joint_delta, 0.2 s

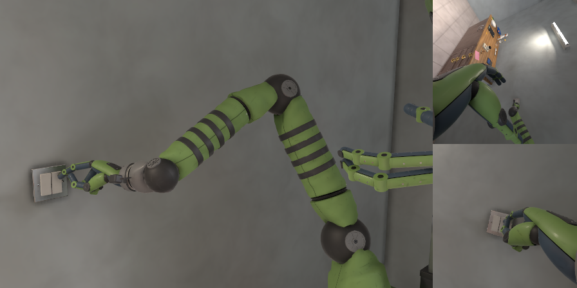R joints 31 5 14 113 61 -64 -41, 566 -659 1260, 41 -59 -70, 0 -76 64, 0, tips 35 91 108, 30 119 143, 5 30 67. L joints -39 -17 -20 120 59 35 24, 444 53 1488, -7 -99 11, -91 11 39, 118, tips 15 27 141, 23 -110 144, 6 -110 144. Torso joints 516. Camera 978 339 1573, -64 -75 -17, -76 65 -1

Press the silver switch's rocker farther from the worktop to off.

R504502496493498506499500t500501500i500500500m500500500
